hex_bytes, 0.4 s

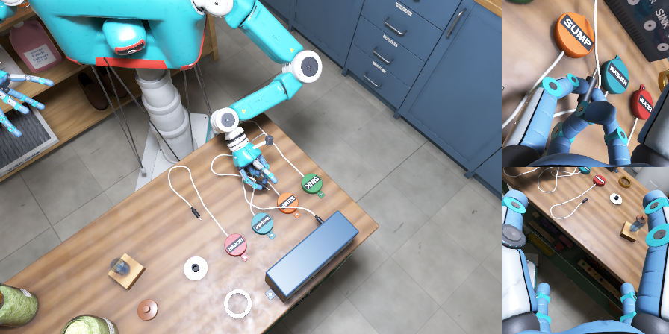R -540 757 541, 79 54 -30, -55 39 -74, 126, tips 0 -73 123, 72 0 123, 0 72 123, -72 0 123. L 22 1023 458, 50 59 -63, 39 -81 -44, 66, tips 0 97 106, 5 0 120, 0 17 79, -14 0 126. Base. Camera 1086, -1 90 45, 100 1 0

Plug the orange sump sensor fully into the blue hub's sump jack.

80080080080080080000080080080080080080080080080080080080054BA12A7C8C072D89879D800800800800800800800800800800800800800800800
